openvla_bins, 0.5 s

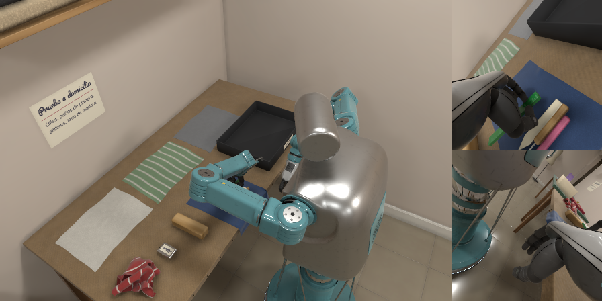R 293 174 1583, 5 73 68, -61 56 -56, 40, tips 15 19 124, 21 74 125, 4 74 126. L 46 157 1520, 17 79 58, 72 31 -62, 4, tips 18 -33 106, 18 -59 108, 7 -45 62. Base. Camera 2006, -6 -73 -68

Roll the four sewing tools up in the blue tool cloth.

128 128 128 128 128 128 105 128 128 128 128 128 128 128 128 128 143 136 137 115 120 103 0 128 128 128 128 128 128 128 128 128 128 128 128
